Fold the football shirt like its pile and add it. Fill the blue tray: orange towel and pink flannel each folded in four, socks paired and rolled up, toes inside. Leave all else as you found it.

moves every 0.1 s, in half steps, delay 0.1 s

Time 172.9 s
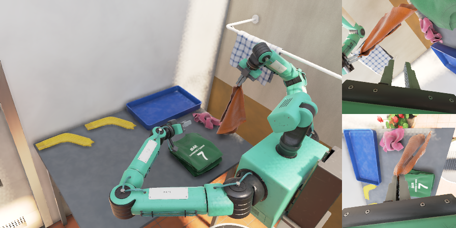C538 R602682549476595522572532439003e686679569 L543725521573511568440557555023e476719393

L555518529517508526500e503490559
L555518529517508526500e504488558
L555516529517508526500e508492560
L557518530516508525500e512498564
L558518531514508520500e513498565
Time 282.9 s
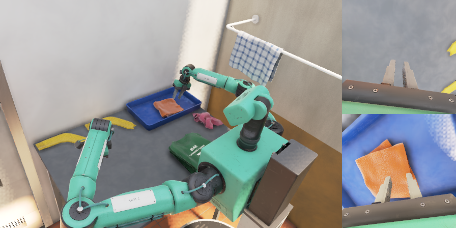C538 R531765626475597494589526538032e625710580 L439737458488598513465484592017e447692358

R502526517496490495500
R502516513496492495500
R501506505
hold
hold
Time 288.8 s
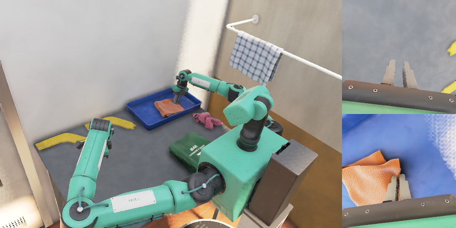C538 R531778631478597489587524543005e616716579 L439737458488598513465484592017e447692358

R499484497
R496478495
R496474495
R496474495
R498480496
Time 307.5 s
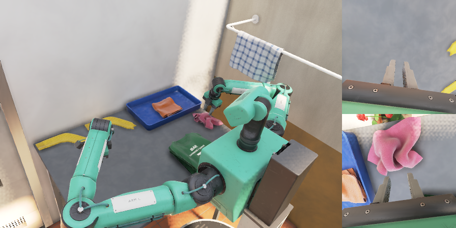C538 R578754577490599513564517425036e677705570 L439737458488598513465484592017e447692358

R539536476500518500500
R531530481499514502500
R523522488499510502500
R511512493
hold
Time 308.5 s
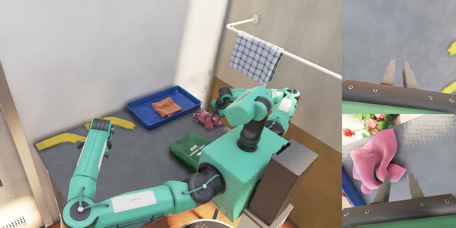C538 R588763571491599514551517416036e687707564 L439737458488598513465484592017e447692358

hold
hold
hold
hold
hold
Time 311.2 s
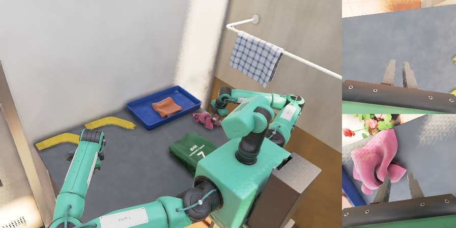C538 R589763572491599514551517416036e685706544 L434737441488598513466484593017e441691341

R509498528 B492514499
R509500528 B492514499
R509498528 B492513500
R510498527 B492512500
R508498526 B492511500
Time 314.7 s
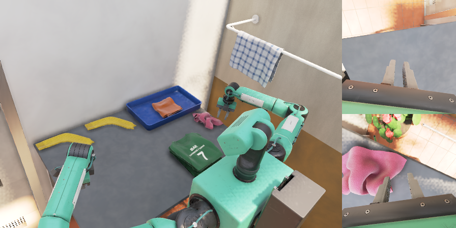C538 R603766583493600502596508472036e681707524 L428737423488598513466484593017e435691323

R516522509499482497500
R510516506499488497500
R505508503501494498500
hold
R501498498
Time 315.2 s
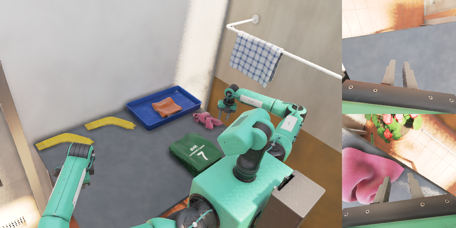C538 R606771585495600501599505485036e680708525 L428737423488598513466484593017e435691323

hold
hold
hold
R499498497
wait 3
R501500498
R501504498
R502508501
R502510501
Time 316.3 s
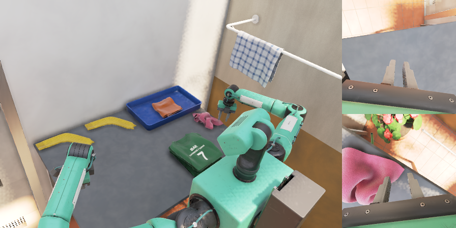C538 R606772585495600501599505484036e680708525 L428737423488598513466484593017e435691323

R503510499
R503508499
R503508499
R500508500
R500508500
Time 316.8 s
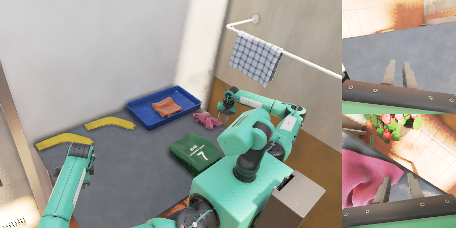C538 R606775586495600501599505484036e680709525 L428737423488598513466484593017e435691323

R501510498
R501510498
R501510498
R501510498
R501508498
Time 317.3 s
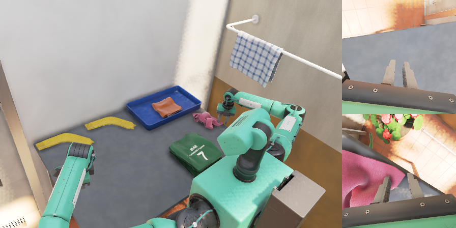C538 R606778586495600501599505484036e679709525 L428737423488598513466484593017e435691323

R501508498
R501510498
R499510497
R501498498
hold
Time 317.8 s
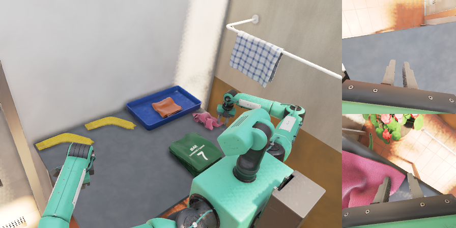C538 R606780586495600501599505484036e679710525 L428737423488598513466484593017e435691323

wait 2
R501498498
hold
R499498497500500500490
R499498497500500500490
R501500498500500500490
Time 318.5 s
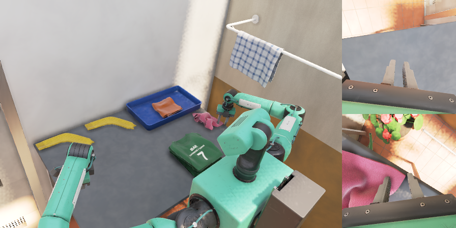C538 R606780586495600501599505484033e679710525 L428737423488598513466484593017e435691323

R501500498500500500492
hold
hold
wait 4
R501500498500500500491
R501500498500500500491
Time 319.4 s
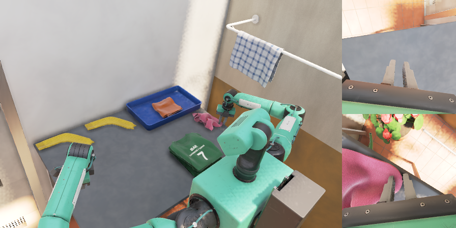C538 R606780586495600501599505484019e679710525 L428737423488598513466484593017e435691323

R503500499500500500495
R503500499500500500495
hold
hold
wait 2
R501500498498500499490
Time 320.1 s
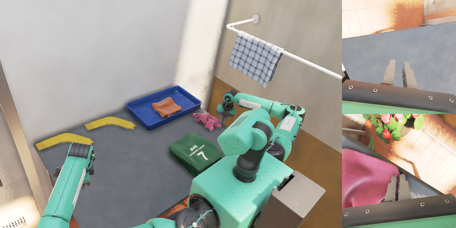C538 R606780586494600501599506484005e679710525 L428737423488598513466484593017e435691323

hold
hold
hold
R497482498 L502498504502500497510
R491458495 L502498508504498493500
R482434495 L502498513507498488500
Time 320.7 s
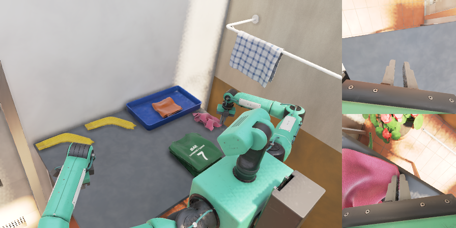C538 R606778586495600500599505484004e679709525 L428737423489599514466484592026e435691323

R476420493 L504498514506498485500
R472416493499504502500 L503500515506498485500
R468416496498508503500 L503500515508498486500
R464416498497510505500 L504498516508498486500
R462418499494510506500 L505498515508496486500
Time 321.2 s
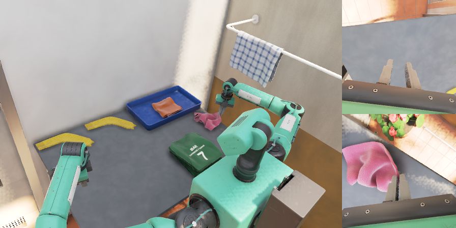C538 R598756585493600500598507480004e675706528 L429737428503598520461483591027e435692325

R459420500494510506500 L504500514506496485500
R454420499495510504500e459478523 L503498515508498486500e497502505
R455422498495512504500 L503498515508498486500e497498510
R454424497494512506500 L504500514506498485500
R453426494496510507500 L504498514506498485500
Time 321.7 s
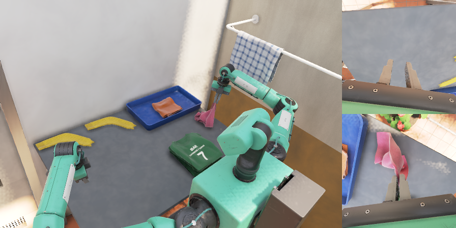C538 R587737585488599496595510471004e667702533 L430737433514596526457483589027e434692326

R451426493497510505500 L505498515508498486500
R451426488493512505500 L504498516508498486500
R449426485490514506500 L503498515508498486500
R447426484490514506500 L503500515509496484500
R444424482490514506500 L504500516509496484500
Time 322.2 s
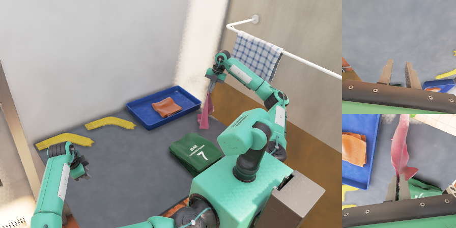C538 R573717583482598491591513460004e654696538 L430737437527591532453483587027e433693328

R441424478490514506500 L504498516507498483500
R439428474488512505500e443454507 L504498516507498483500
R438432472487512506500e452446500 L504498516508498486500
R440436468489514507500 L504500516508498486500
R442448465490514506500 L506498517507498483500
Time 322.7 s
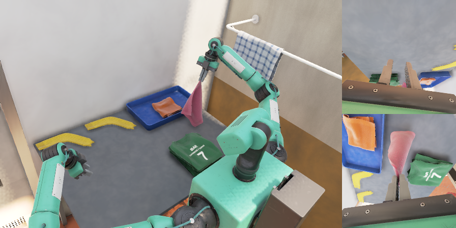C538 R556697577476596483585512448004e640685540 L431737442539583539449485584027e432695330

R442456460490514506500 L505498519507496483500
R442466456490512506500 L503498518509496484500
R448474454491510504500 L505498515508498486500
R471486470 L505498507
R493494489 L502498504502500497500
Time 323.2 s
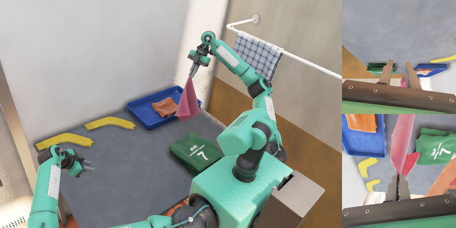C538 R540686566469592477577510438004e629681541 L432737447550573546444487582027e431697332

hold
L503498499
hold
hold
L502498497
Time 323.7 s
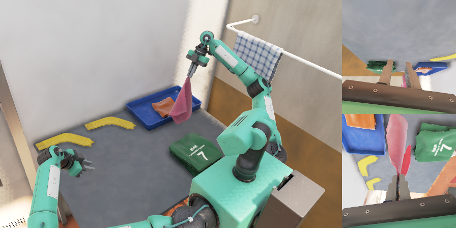C538 R539686565469592477577510437004e629680541 L432737448551572546444487582027e431697332

R504500500498502499500 L504498498
L504498498
hold
R502498497
hold
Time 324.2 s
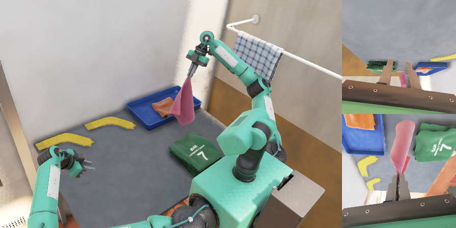C538 R539686566469592476577510437004e629680541 L433737448551572546444487582027e431698332

hold
hold
hold
R475490474497504501500 L503498506503498495500
R447482451495506501500 L504498516507498488500
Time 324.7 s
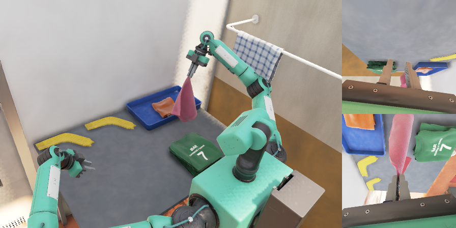C538 R539686565469592476576509436004e628680541 L433737448552572547444487582027e431698332

R432480441493508501500 L503500518507498483500
R433482439493508501500e454482497 L503500518507498483500
R434484437493508501500e453480494 L504498516509496484500
R434486437492508502500 L507496516508496486500
R433490439492508502500 L506498517506498485500
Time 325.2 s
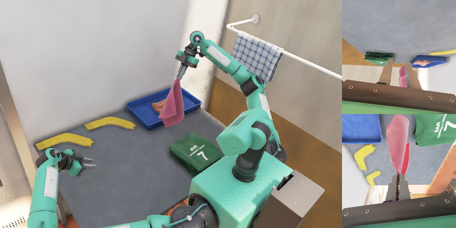C538 R520682549467590473572505431004e616676539 L433737453560560553440490580027e430701335

R435492440493508501500 L505498519507498483500e494504522
R435496440493508501500 L506500517509498484500
R438496439495506501500 L504496516508496486500
R441496439496504502500 L505496515505496487500
R443500438e453488489 L505498515507498488500
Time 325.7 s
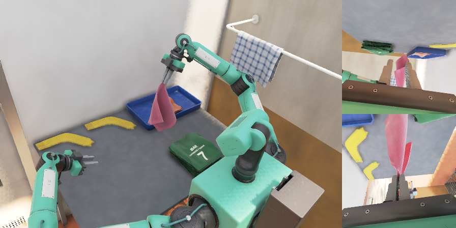C538 R503680534465588469568502427004e605675537 L434737458566548557438493578027e429702338

R446502437497502501500 L506500517508498486500
R445502434 L506498517506498485500
R446504433497502501500 L507498516505498487500
R450504435 L505498515507498488500
R457504439498502503500 L505498512507498488500
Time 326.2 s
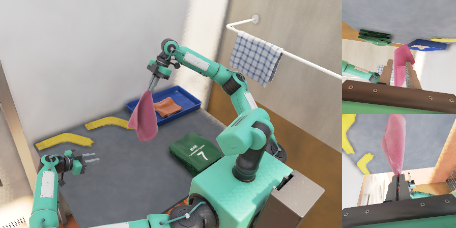C538 R487681516464588468567500426004e592672534 L435737462571536561436497576027e428705341

R462504446 L505498512506498490500
R473504459497502501500 L506496510504498493500
R482504471 L506498506503500495500
R493502484 L505498503
L503498502
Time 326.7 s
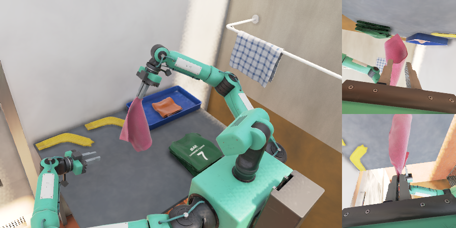C538 R477683502463587467566500425004e583671530 L436738465573526563435500576027e428708343

hold
hold
R503498499
hold
hold
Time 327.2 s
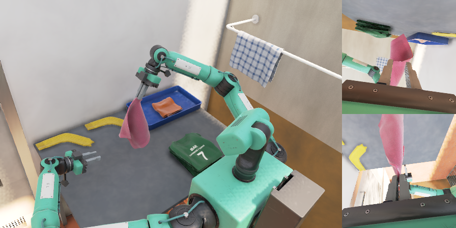C538 R476683502463587467566500425004e582671530 L436737465573526563435500576027e428708343

hold
hold
hold
R504496500
L504496500
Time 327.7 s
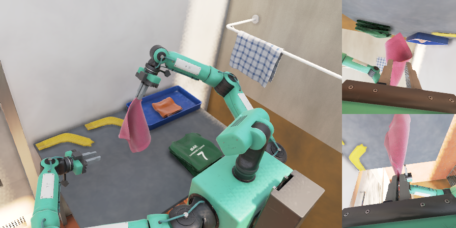C538 R476683502463587467566500425004e582671530 L436737465573526563435500576027e428708343

hold
R504498500
hold
hold
hold
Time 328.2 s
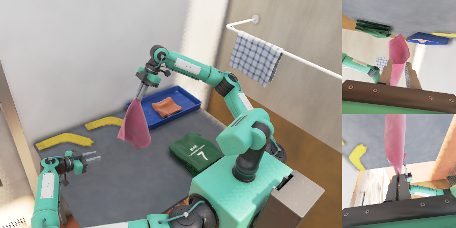C538 R477683502463587467566500425004e583671530 L436737465573526563435500576027e428708343

hold
hold
hold
hold
hold
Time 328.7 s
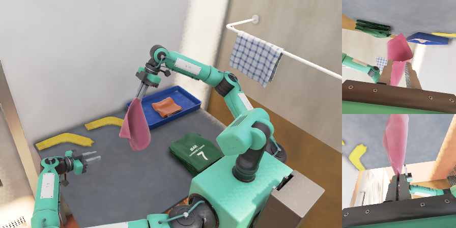C538 R477683502463587467566500425004e583671530 L436737465573526563435500576027e428708343

hold
hold
hold
hold
hold
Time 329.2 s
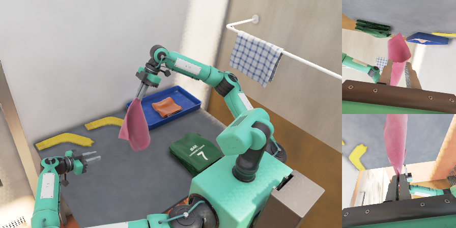C538 R477683502463587467566500425004e583671530 L436737465573526563435500576027e428708343

hold
hold
hold
hold
hold
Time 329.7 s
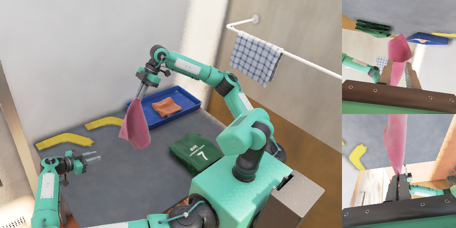C538 R477683502463587467566500425004e583671530 L436737465573526563435500576027e428708343

hold
hold
hold
hold
hold
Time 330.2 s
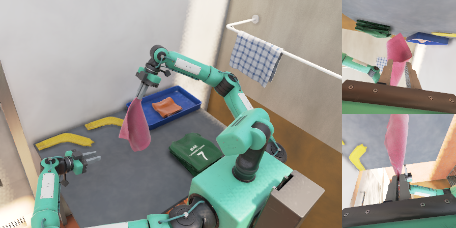C538 R477683502463587467566500425004e583671530 L436737465573526563435500576027e428708343

hold
hold
hold
hold
hold
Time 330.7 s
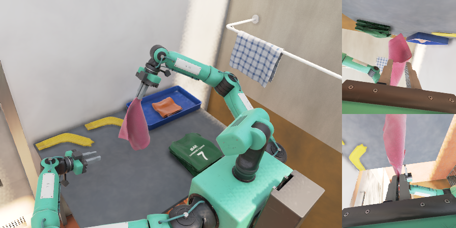C538 R477683502463587467566500425004e583671530 L436737465573526563435500576027e428708343

hold
hold
hold
hold
hold
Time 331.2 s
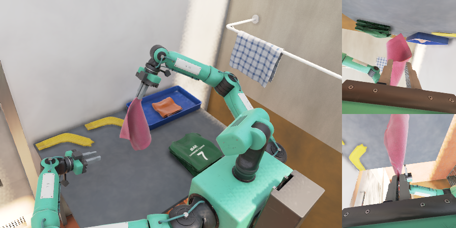C538 R477683502463587467566500425004e583671530 L436737465573526563435500576027e428708343

hold
hold
hold
hold
hold
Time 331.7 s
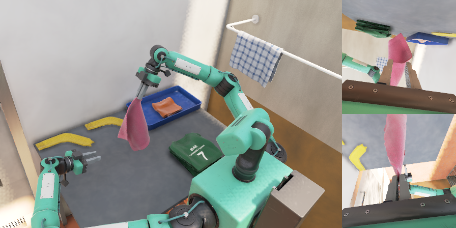C538 R477683502463587467566500425004e583671530 L436737465573526563435500576027e428708343

hold
hold
hold
hold
hold
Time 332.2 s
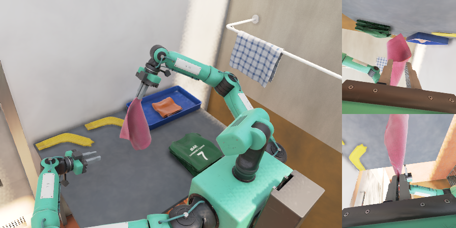C538 R477683502463587467566500425004e583671530 L436737465573526563435500576027e428708343

hold
hold
hold
hold
hold
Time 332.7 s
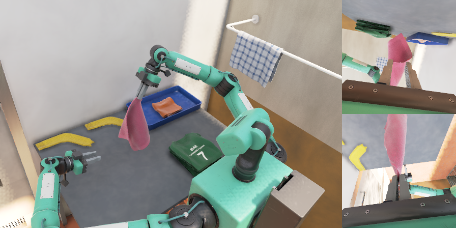C538 R477683502463587467566500425004e583671530 L436737465573526563435500576027e428708343

hold
hold
hold
hold
hold
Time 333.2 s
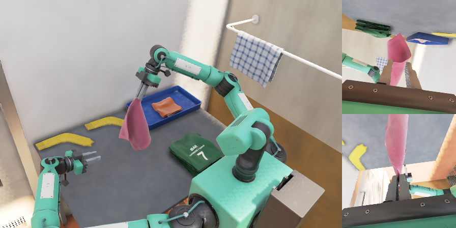C538 R477683502463587467566500425004e583671530 L436737465573526563435500576027e428708343

hold
hold
hold
hold
hold
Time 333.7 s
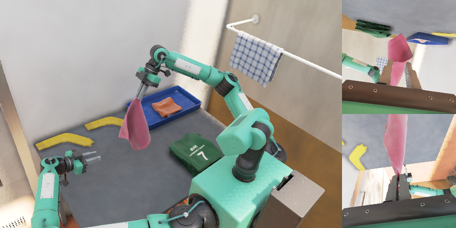C538 R477683502463587467566500425004e583671530 L436737465573526563435500576027e428708343

hold
hold
hold
hold
hold
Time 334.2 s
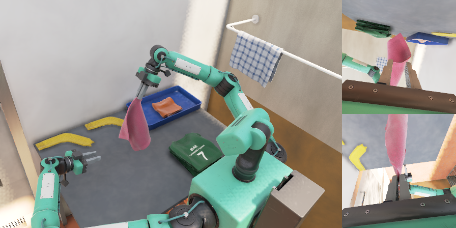C538 R477683502463587467566500425004e583671530 L436737465573526563435500576027e428708343

hold
hold
hold
hold
hold
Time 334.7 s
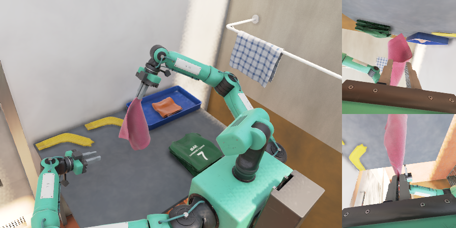C538 R477683502463587467566500425004e583671530 L436737465573526563435500576027e428708343

hold
hold
hold
hold
hold
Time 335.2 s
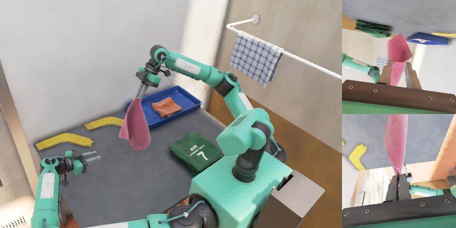C538 R477683502463587467566500425004e583671530 L436737465573526563435500576027e428708343

hold
hold
hold
R504498500500508500500 L506496506500494500500
R504498500500516500500 L510492510500490500500
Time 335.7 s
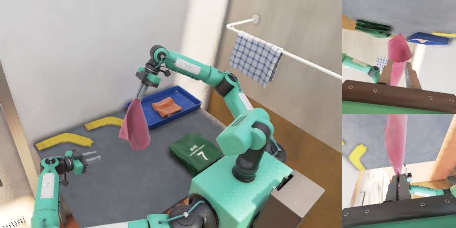C538 R477683502462587467565500424004e583671530 L436737465573526564434500575027e428708343

R505498499500522500500 L515488513500488500500
R505498499500526500500e514486499 L517486519500484500500
R503498499499528502500 L519486520500482500500
R503498499499528502500 L519486520500482500500
R504498500500528500500 L519486520500482500500
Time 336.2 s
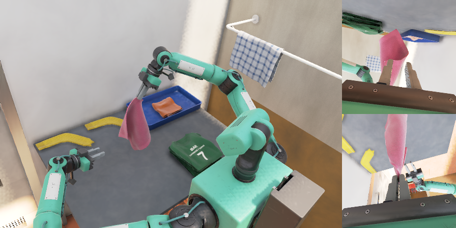C538 R477683502455587477545500411003e587668530 L440734471562526574423500564027e429707340

R504496500500528500500 L519488520500482500500
R503498499502528501500 L519486520500482500500
R503498499502528501500 L519486520500482500500
R504498500500528500500 L519486520500482500500
R504498500500528500500 L519486520500482500500
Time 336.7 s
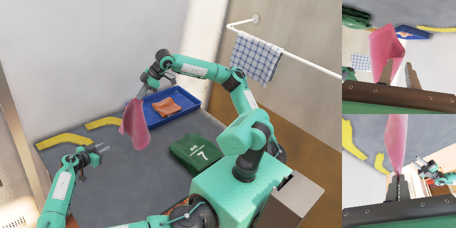C538 R477683502451587489522500403003e590664530 L444732476550526583414500551027e429706338

R503496499500528500500 L519486520500482500500
R503498499500528500500 L519486520499482502500
R503498499499528502500 L519486520499482502500
R504496500499528502500 L519486520500482500500
R504498500500528500500 L519486520500482500500
